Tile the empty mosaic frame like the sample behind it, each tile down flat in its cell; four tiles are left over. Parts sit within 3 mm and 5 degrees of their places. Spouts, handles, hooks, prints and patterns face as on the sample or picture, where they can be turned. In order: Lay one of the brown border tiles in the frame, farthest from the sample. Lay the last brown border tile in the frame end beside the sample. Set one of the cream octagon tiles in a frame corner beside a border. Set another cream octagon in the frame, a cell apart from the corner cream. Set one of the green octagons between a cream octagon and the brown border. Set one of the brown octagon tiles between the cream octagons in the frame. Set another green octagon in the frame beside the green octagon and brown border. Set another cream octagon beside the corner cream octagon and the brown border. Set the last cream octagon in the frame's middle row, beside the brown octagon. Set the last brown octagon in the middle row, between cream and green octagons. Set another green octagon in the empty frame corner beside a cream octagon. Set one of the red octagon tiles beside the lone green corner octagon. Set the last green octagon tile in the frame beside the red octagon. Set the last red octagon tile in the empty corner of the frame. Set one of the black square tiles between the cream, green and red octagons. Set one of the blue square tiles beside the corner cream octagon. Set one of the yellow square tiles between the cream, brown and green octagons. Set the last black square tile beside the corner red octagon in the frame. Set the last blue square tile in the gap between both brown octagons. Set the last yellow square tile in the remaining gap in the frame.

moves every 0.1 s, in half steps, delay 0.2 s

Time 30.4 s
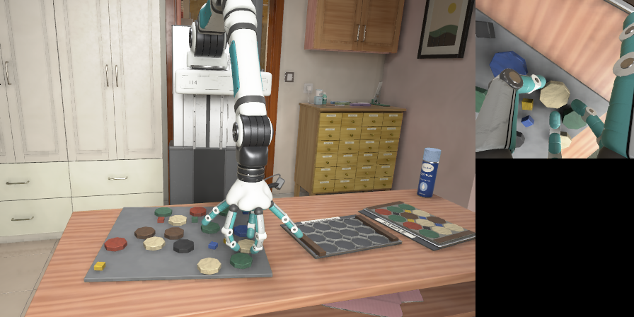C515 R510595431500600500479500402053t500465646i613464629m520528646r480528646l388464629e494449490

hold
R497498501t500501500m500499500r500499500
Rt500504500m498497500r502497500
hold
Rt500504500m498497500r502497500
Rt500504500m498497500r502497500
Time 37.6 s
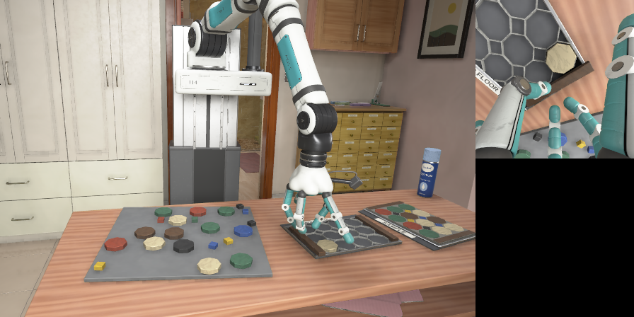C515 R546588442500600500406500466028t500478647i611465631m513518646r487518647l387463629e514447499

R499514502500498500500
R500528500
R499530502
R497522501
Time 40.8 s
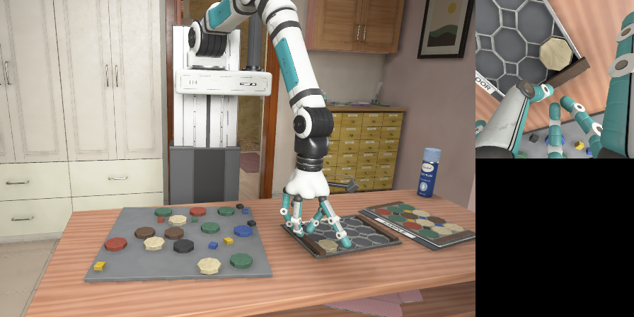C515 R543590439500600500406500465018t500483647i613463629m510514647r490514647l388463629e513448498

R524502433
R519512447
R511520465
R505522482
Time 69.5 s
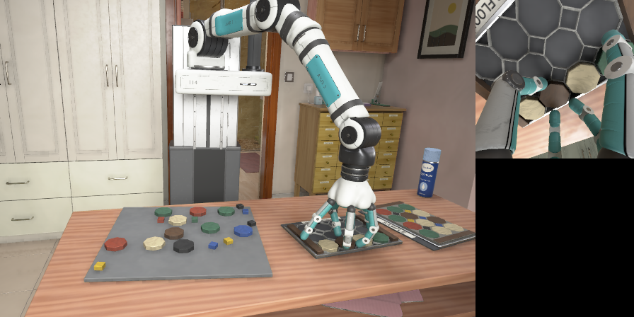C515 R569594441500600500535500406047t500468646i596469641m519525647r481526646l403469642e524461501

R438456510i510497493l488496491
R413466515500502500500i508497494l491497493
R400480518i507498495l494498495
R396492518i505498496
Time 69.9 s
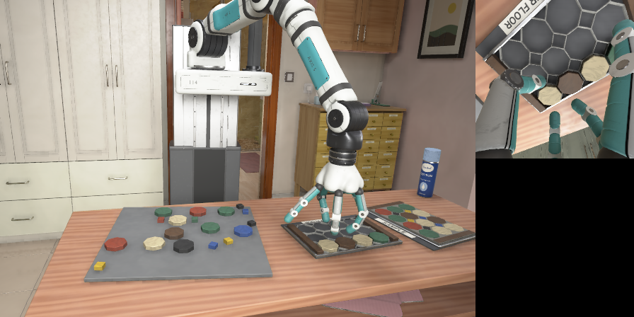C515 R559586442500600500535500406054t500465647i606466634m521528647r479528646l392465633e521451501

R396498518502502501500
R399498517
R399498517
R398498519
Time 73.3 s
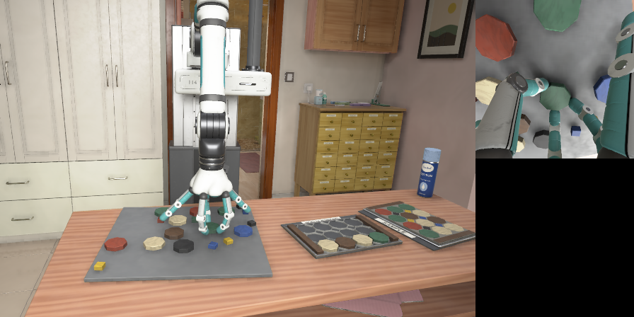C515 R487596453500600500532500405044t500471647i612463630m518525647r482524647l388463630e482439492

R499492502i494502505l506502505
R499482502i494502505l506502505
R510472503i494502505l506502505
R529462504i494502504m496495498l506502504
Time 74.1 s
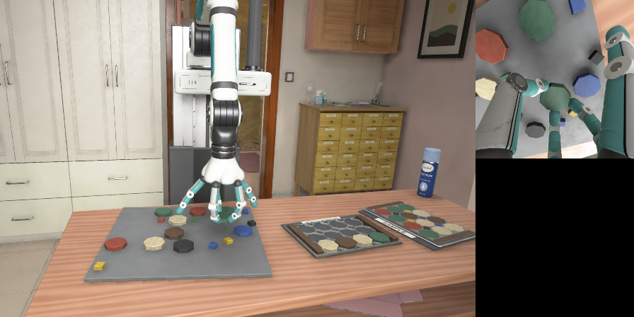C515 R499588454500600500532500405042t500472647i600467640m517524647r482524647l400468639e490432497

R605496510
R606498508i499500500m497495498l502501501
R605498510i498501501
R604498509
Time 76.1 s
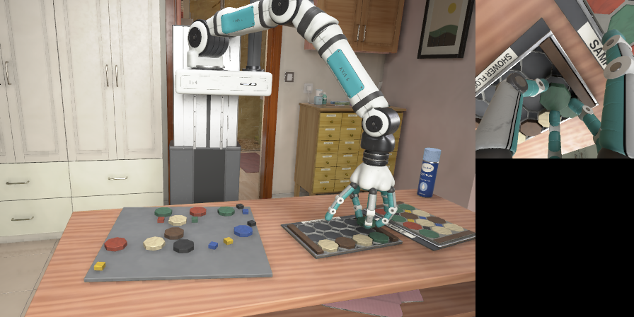C515 R588591461500600500535500406042t500472647i596469641m517524647r482524647l405469642e535457512

hold
R497508501
R497518501
R497518501
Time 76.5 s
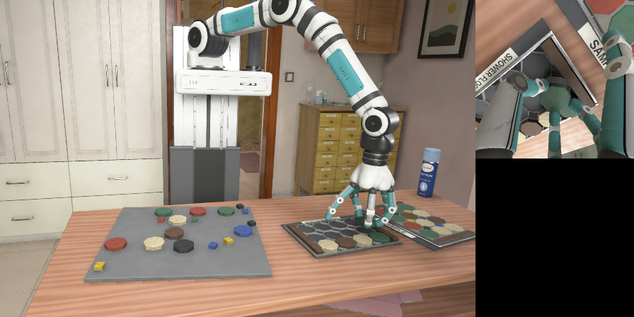C515 R588591461500600500535500406042t500472647i596469641m517524647r482524647l405469642e535457512

R497512501r504497499
R496508503
R498504504500498500500t500504499m497496499r503497499
R499500502t500501499m499499499r501499499
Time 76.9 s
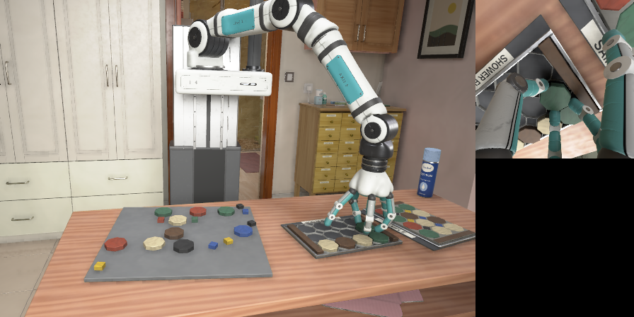C515 R588596461500600500535500406042t500472647i596469641m518524647r483524647l405469642e535460511

Rt500499500m500501500r499500500
Rr499501500
Rt500499500m500501500
Rm501501500r499501500
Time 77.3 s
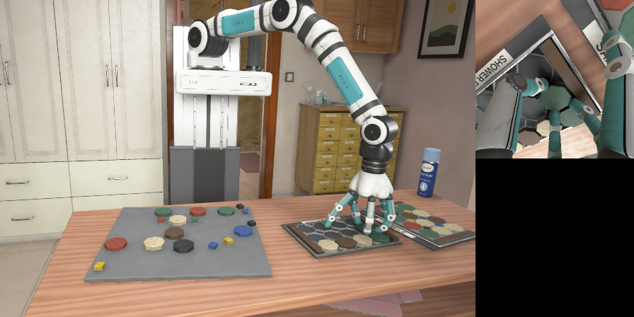C515 R588596461500600500536500407044t500471647i596469641m518525647r482525647l405469642e536461511

Rt500498500m501502500r499502500
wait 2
Rm501501500
R497496501m501501500
R497486501
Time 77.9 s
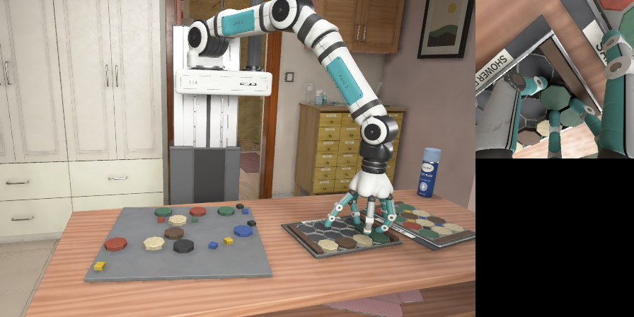C515 R588596461500600500535500407048t500469647i596469641m519526647r481527647l405469642e536461511

R495474502t500499500m501501500
R483460502500502500500t500496500i507498495m501502500r498502500l492497495
R462452503500504500500i511496492r499501500l488496492
R433456503500506500500i513496491l487496491
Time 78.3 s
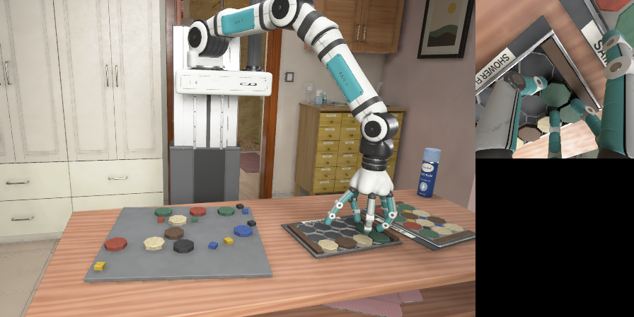C515 R587593461500600500535500406050t500468647i596469641m520527647r481527647l404469641e534456511

R408468504500506500500i510497493l491497493
R394480503500508500500i506498495l494498495
R390492503500508500500l496499497
R390498503502506501500i501500499
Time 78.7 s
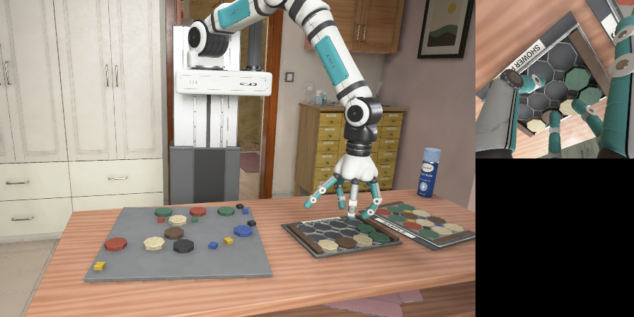C515 R575585461500600500532500405054t500465647i610464632m521529647r480528647l392465633e529445510

R392498504502506501500i503499497l499500499
R392498504500508500500
R392498504499508502500
R392498504499506502500l497499497
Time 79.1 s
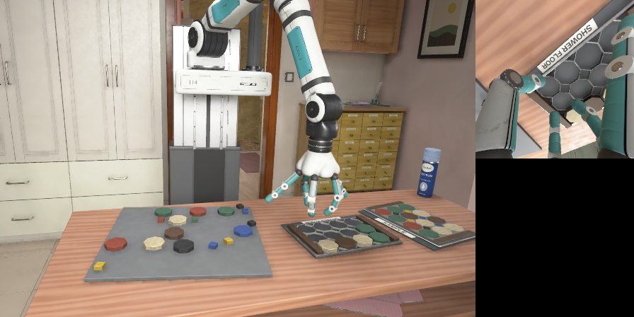C515 R548584461501600500526500403054t500465647i611464631m521529647r480528647l388464630e515434506

R392498504500506500500l498499497
R391498501500508500500l496499496
R390498503499508502500
R392498504499506502500l498499498
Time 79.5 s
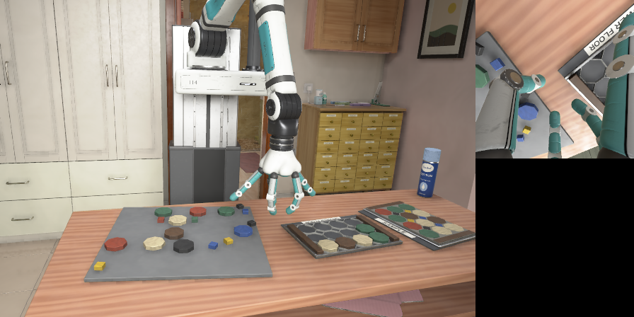C515 R527584462501600500521500402054t500465647i611464631m521529647r480528647l390464632e506430503

R392498504502506501500l498499498
R393498502502508501500
R393500502499508502500l496499496
R392502504499506502500
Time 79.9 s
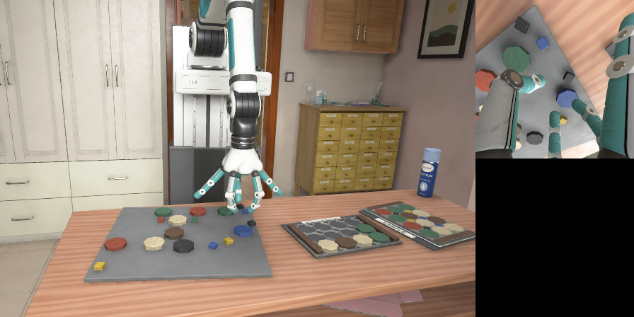C515 R500584462501600501515500401054t500465647i611464631m521529647r480528647l390464632e488427500

R392504504500506500500
R403504503500508500500
R419506503499508502500
R440508502499506502500
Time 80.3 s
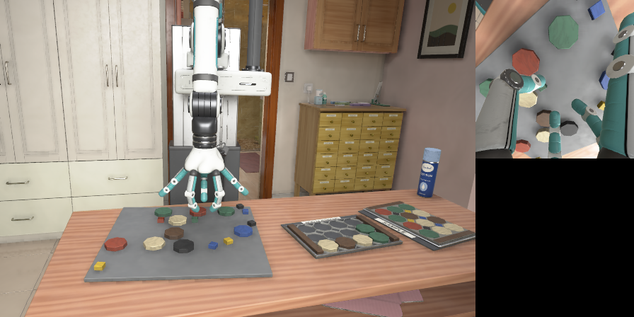C515 R477585462501600500510500401054t500465647i611464631m521529647r480528647l389464631e473427498

R461506502
R479502500
hold
hold
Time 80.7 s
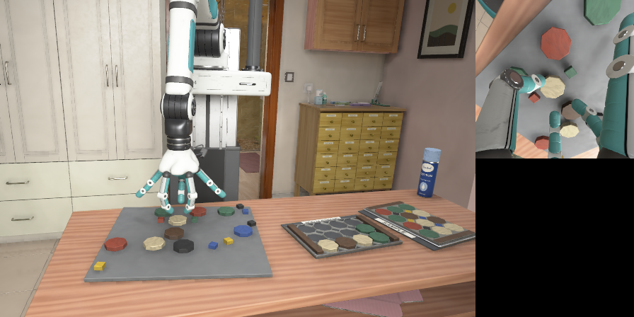C515 R465587463500600500506500400054t500465647i611464631m521529647r480528647l389464631e467428497

hold
hold
hold
R501500503
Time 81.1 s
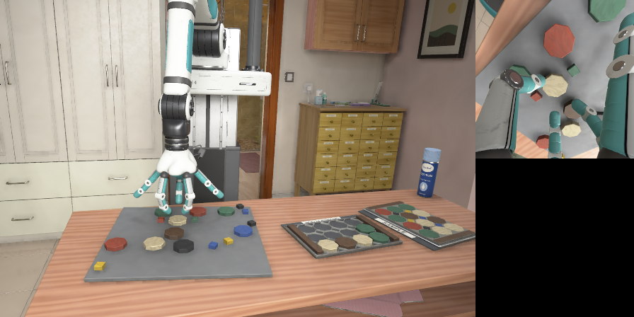C515 R465587462500600500507500400054t500465647i611464631m521529647r480528647l389464631e467428497

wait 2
R499498502
hold
R499502502
R499518502
R499534502
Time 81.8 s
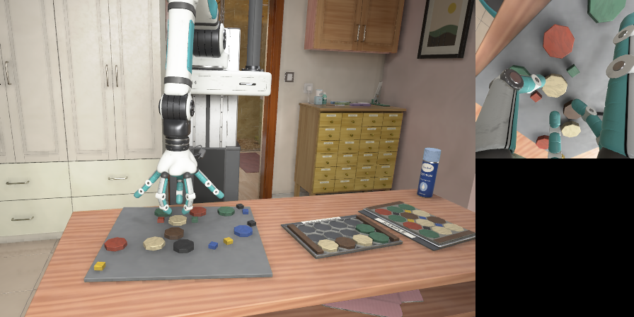C515 R465587463500600500507500400054t500465647i611464631m521529647r480528647l389464631e467428497

R499534502
R499528502
R499518502
R499510502
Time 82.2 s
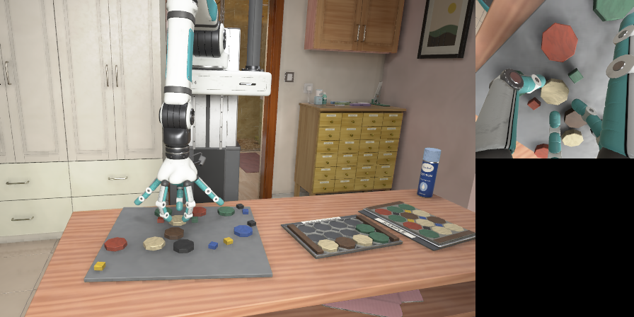C515 R465593463500600500506500400054t500465647i611464631m521529647r480528647l389464631e467433494

R499502502
hold
Rt500503500i501500499m498498500r502498500l498499498
Rt500506500m496495500r504495500
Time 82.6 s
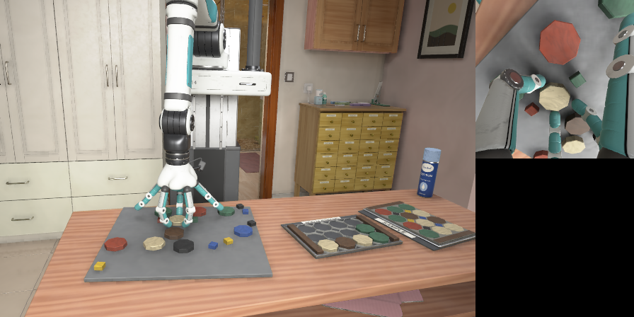C515 R465596463500600500506500400054t500465647i611464631m521529647r480528647l389464631e467436493

Rt500506500
Rt500506499i502499498m496495499r504495499
Rm498497499r502497499
Rt500506498i499500500m497496498r503495498l501500501
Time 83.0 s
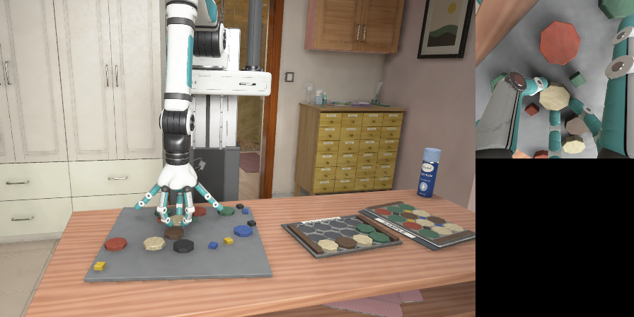C515 R465596463500600500506500400044t500470647i610464632m518525647r483525647l389464631e467436493

R499496502i496501503l504501503
R499488502t500506497i495502504m497496498r504494497l505502504
R502478501i497501502l505502504
R519466499500498500500l506502505
R544460494500494500500t500506498i502499499r503495498l506502505
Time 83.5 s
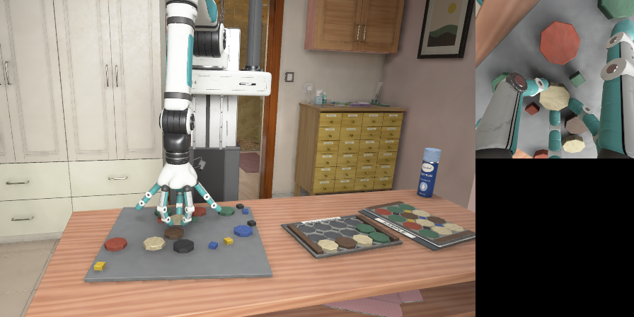C515 R465595463500600500506500400042t500471647i604466637m517524647r483524647l393465634e467435493

R574468489500492500500
R595480487500492500500l501500500
R606490483500492500500
R607496482500490500500i499500500l498499498
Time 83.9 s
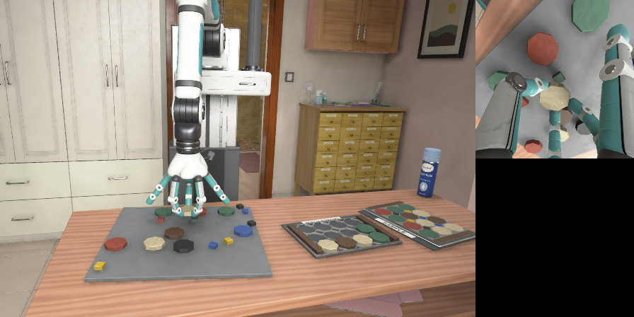C515 R474588461500600500510500401042t500471647i602467638m517524647r483523647l399467639e474430496

R606498483501490498500i499501501l503501502
R606498483501490498500i498501502l505502503
R605498485499492497500i497501502
R605498485499492497500i500500499
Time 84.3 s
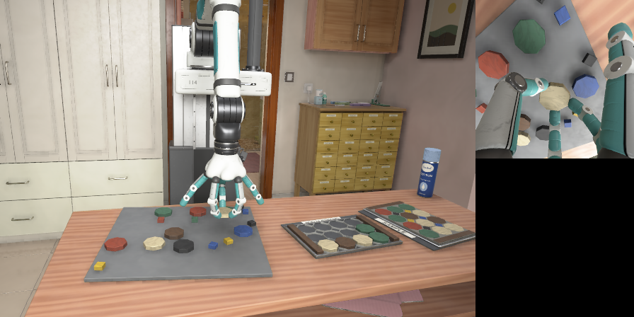C515 R498587457499600500517500401042t500471647i602467638m517524647r483523647l399467639e489431497

R604498482500490500500
R604498482500490500500
R604502482499490497500
R600506485499490497500
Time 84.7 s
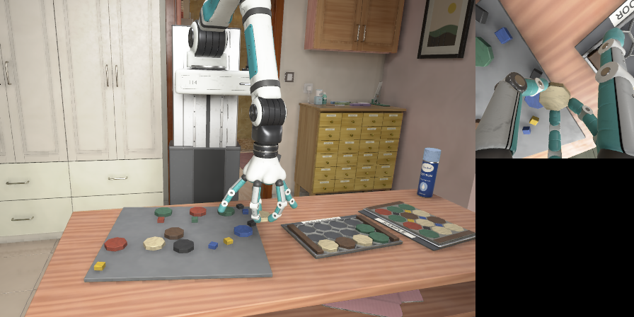C515 R522587453499600501524501403042t500471647i598468641m517524647r483523647l404469641e503435499

R591510487498492499500
R576512488498492499500
R554512492501492498500
R534510495501494498500
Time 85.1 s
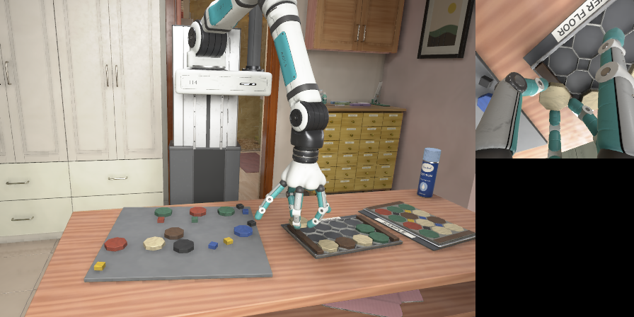C515 R545589449499600500530500405042t500471647i598468641m517524647r483523647l404469641e514443501

R516504499
R504498500
hold
hold
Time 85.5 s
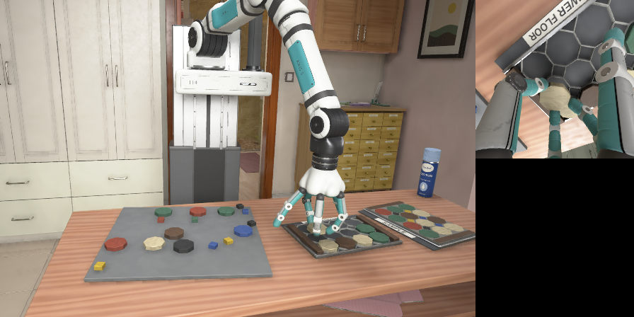C515 R554591448500600501535501406042t500471647i598468641m517524647r483523647l404469641e519449501

hold
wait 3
R495508502
R495518502
R496518503
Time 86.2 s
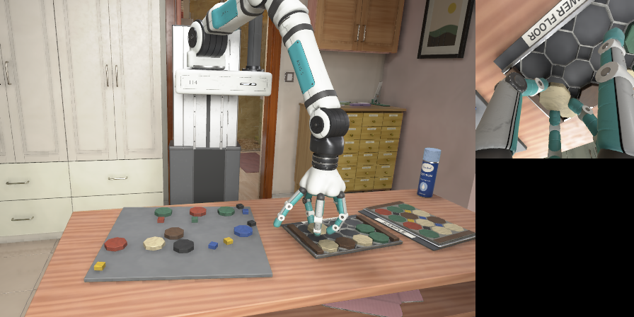C515 R554591448500600500535500406042t500471647i598468641m517524647r483523647l404469641e519449501

R499512502
R499508502
R497504501t500505498i504499497m498497499r503497498l501500500
R497500501t500502500i501500499m499499500r501499500l501500500
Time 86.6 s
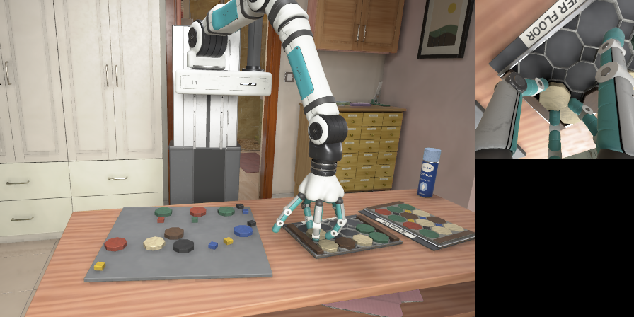C515 R554595448500600500535500406042t500471647i598468641m517524647r483523647l404469641e519452500

Rt500499500i501500500m500501500r499500500l499500500
Rm500501500r499500500l499500500
Rt500499500m500501500r499501500
Rt500499500m501501500
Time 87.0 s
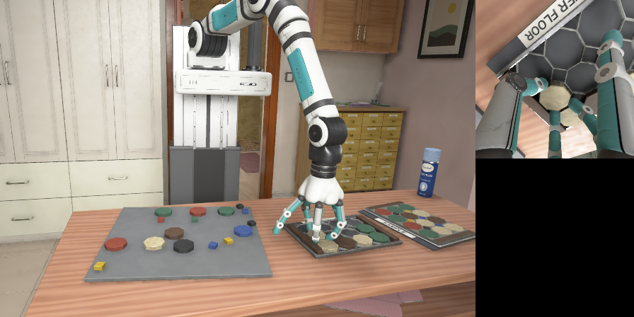C515 R554596448500600500535500406043t500470647i596469642m518524647r483524647l404469641e519452500

Rt500498500m501502500r499502500l499500499
hold
hold
hold
R499496502
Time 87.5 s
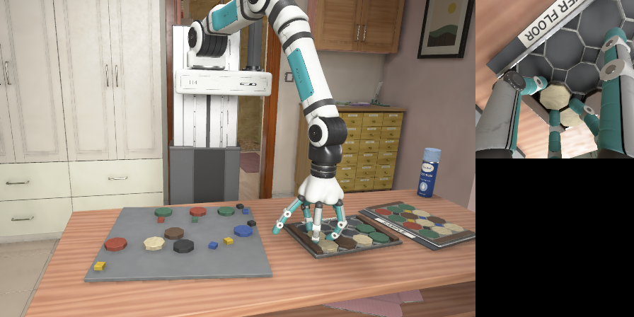C515 R553596448500600500535500406048t500468647i599468641m519526647r481526647l403469641e519452500

R499488502
R495476502t500499500m501501500r499501500
R482460500t500497500i507498495m502502500r498502500l493497496
R464452495500498500500i509497493l491497494
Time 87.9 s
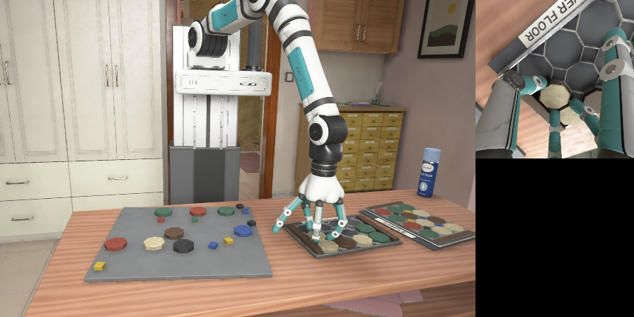C515 R554594448500600500535500406049t500467647i599468641m519526647r481526647l403469641e519452500

R435456491500496500500i511496491l489496492
R408466486500494500500i508497493l492497493
R396480484500494500500l494498495
R394492483500494500500l497499497
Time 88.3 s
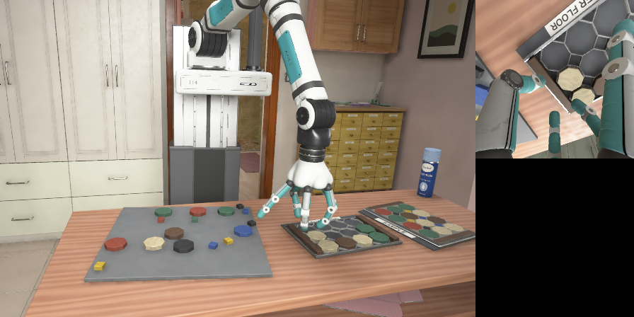C515 R543586446500600500537500407054t500465647i607465634m521528647r479528647l392465634e514443501

R396498484500494500500i502499498
R396500484499494502500
R393498484499494502500l497499497
R393498484500494500500
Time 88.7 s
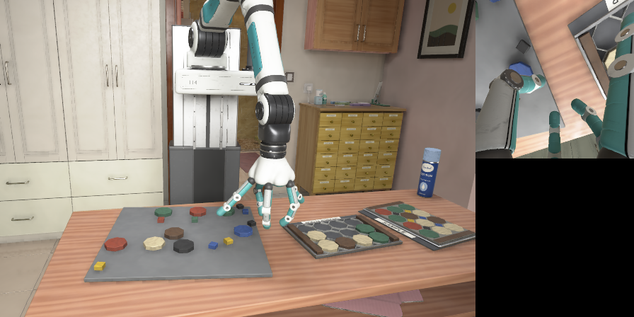C515 R520584442501600500541500409054t500465647i612463630m521528647r479528647l389464631e501438497

R393498484500494500500
R394498483
R396498484499496502500
R396500484499494502500
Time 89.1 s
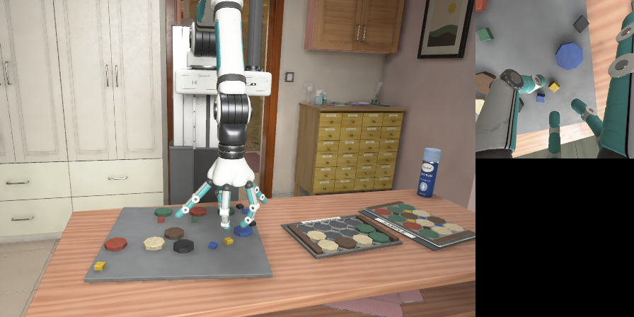C515 R497584438501600500545500411054t500465647i613463629m521528647r479528647l388464630e488436494

R394502483500494500500
R396502484500494500500
R407504487500494500500
R421506488499494502500
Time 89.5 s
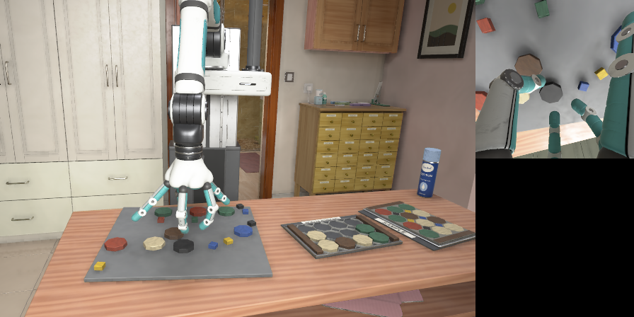C515 R474585434501600500549500413054t500465647i613463629m521528647r479528647l388464630e474438492

R441508492
R462506496499498502500
R482502500500498500500
hold
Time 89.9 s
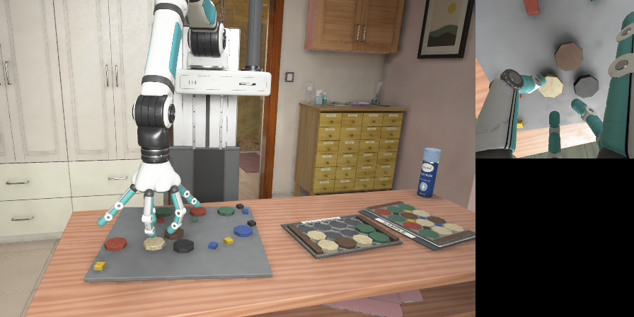C515 R457587431500600500552500415054t500465647i613463629m521528647r479528647l388464630e464441491

hold
hold
hold
hold
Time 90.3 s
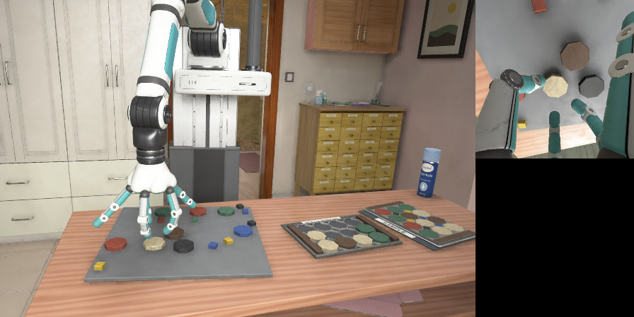C515 R457587431500600500553500415054t500465647i613463629m521528647r479528647l388464630e463441491

hold
R502500501
hold
R501498503
hold
R499500502
R499518502
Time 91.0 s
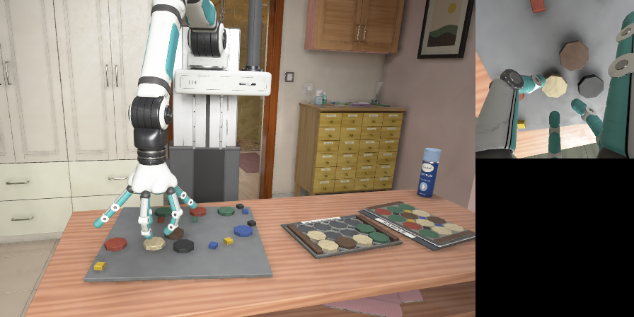C515 R457587431500600500553500415054t500465647i613463629m521528647r479528647l388464630e463442491

R499534502500498500500
R499536502
R499528502
R499516502
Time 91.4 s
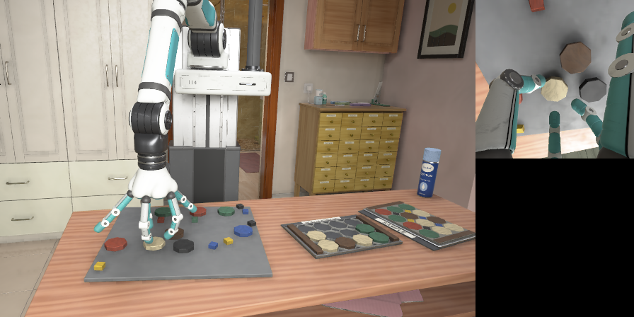C515 R457592431500600500553500415054t500465647i613463629m521528647r479528647l388464630e463446489

R499508502
R499502502
hold
Rt500503500m498498500r502498500l499500499
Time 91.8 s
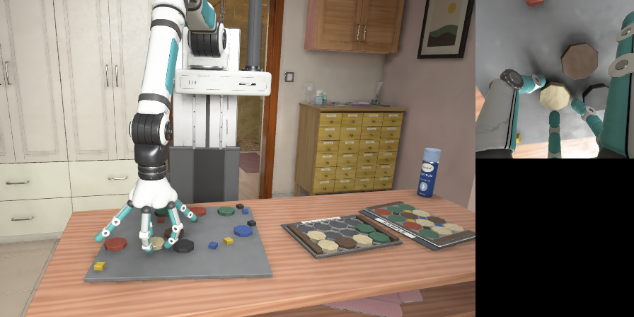C515 R457595431500600500553500415054t500465647i613463629m521528647r479528647l388464630e463448488

Rt500506500m496495500r504495500
Rt500506500
Rt500506499m496495499r504495499
Rm498497499l499499499
Rt500506498i497501503m497496498r503495498l501500501
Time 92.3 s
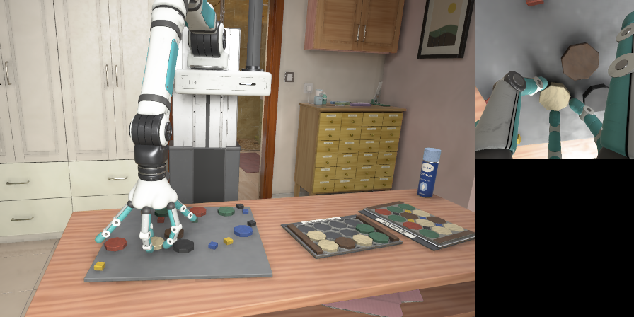C515 R457596431500600500553500415045t500470647i613463629m518525647r482525647l389464631e463448488

Ri494502505l504501503
R499488502t500506498i493502506m497496498r504495498l505502505
R503476504i494502505l505502504
R520466506500502500500i494502505l506502505
R542462511500504500500
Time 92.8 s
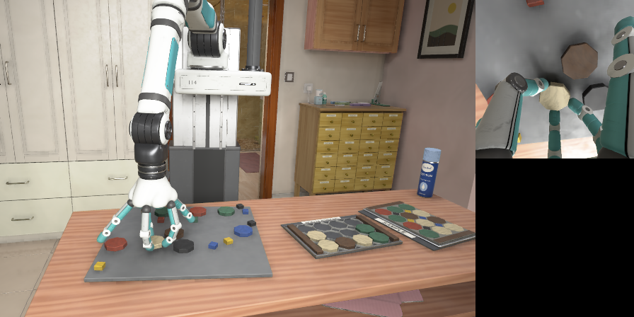C515 R457594431500600500553500415042t500471647i607465634m517523647r483524647l393465635e463448488

R570468514500504500500
R592478519500504500500i500501500l500500499
R602488522500506500500
R603494523500506500500
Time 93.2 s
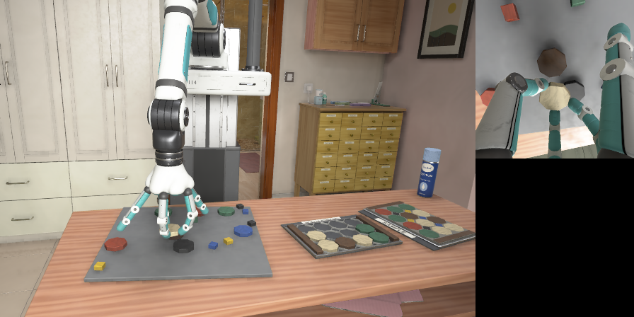C515 R469587433500600500551500414042t500471647i602467639m517523647r483524647l398467638e469441491

R602498522500504500500t500506497i499500501
R602500522501504498500
R602498522501506498500
R602498522500506500500t500506498i501499499l496499497
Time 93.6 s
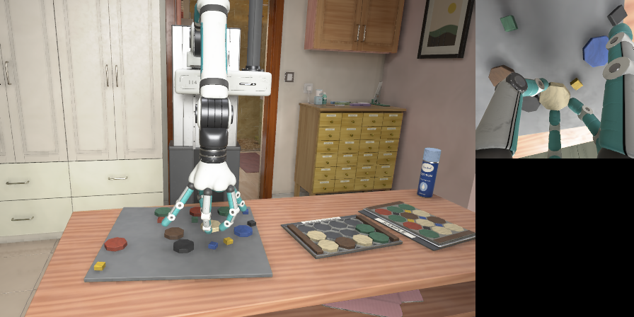C515 R495587438500600500547500412042t500471647i602467638m517523647r483524647l401468641e486438493

R602498522498504499500
R600498521499504497500
R600498521501506498500
R602498522501506498500
